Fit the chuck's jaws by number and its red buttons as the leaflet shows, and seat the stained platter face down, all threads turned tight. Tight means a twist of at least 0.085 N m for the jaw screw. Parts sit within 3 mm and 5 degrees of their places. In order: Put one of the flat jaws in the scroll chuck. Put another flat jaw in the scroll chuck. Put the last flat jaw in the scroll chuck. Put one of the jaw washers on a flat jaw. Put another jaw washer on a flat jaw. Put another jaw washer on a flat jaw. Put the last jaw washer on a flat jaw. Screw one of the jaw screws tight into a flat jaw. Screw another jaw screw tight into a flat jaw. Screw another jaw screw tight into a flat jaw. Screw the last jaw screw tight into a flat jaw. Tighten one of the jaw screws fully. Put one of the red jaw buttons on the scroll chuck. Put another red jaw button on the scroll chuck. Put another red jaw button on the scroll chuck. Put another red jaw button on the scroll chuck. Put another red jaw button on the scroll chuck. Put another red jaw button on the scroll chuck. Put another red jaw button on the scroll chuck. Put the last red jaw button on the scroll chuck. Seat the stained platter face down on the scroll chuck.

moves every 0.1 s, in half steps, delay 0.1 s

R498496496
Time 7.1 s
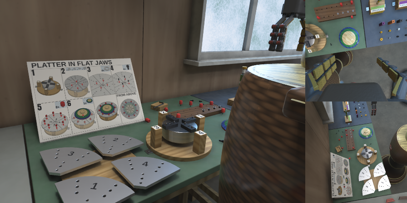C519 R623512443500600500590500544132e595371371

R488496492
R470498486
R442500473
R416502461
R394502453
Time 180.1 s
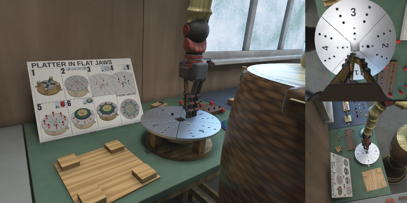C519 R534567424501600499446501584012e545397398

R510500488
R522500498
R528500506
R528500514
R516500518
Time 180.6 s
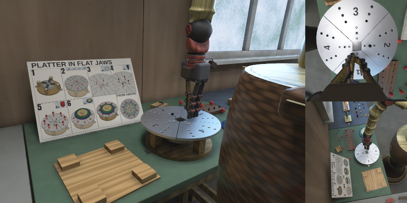C519 R536567424500600500445500584011e546396398

R500500518
R484500508
R476500498
R472500488
R474498486
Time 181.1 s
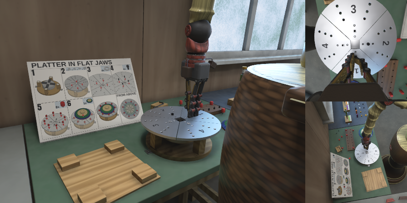C519 R535567426500600499446501584012e546397399

R484500482
R496500482
R510500488
R522500498
R528500508
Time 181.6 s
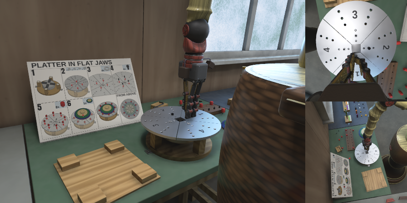C519 R533567423500600500445500584011e544396397

R528500514
R516500518
R500500516
R484500508
R476500498
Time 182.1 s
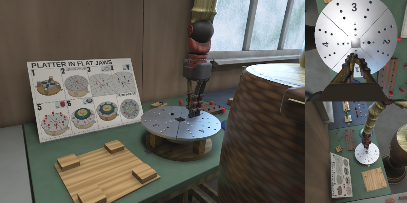C519 R537567426500600499446500584011e548397399

R474500490
R474498486
R486498482
R496500480
R510500488
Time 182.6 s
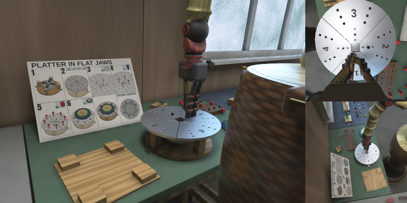C519 R533567424500600500446500584011e544397398

R522500496
R528500506
R526500514
R514500520
R500500518
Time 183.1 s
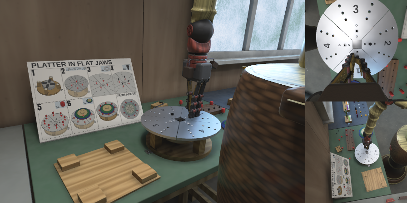C519 R537567425500600500445500584011e547397398

R494498512
hold
R498498504
hold
hold
R488498498
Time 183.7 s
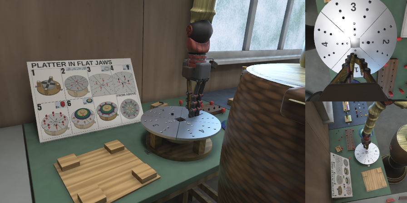C519 R537567427500600499445501584012e548397399

R480498494
R474498488
R474500486
R484500482
R496500480
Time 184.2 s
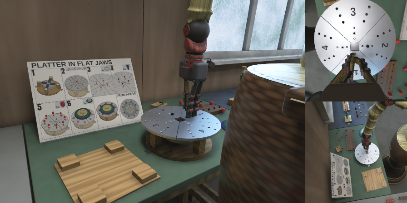C519 R534567425500600500446501584012e545397398

R510498488
R522500498
R526500506
R520500506
hold
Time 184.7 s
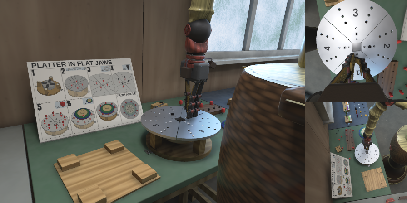C519 R535567424500600500445500584011e546396398

hold
hold
R502496498
hold
hold
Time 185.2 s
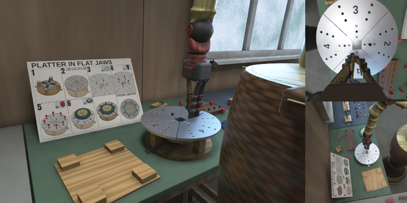C519 R536566424500600500446500584011e547396398

hold
hold
hold
hold
hold
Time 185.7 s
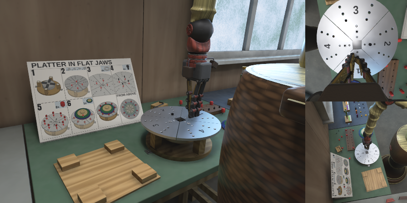C519 R536566424500600500446500584011e547396398

R502494500
R502488500
R500484500
R498484500
R494490500
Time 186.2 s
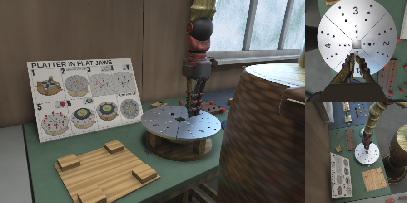C519 R536565424500600500446500584012e547395397

R490494502
hold
hold
hold
hold
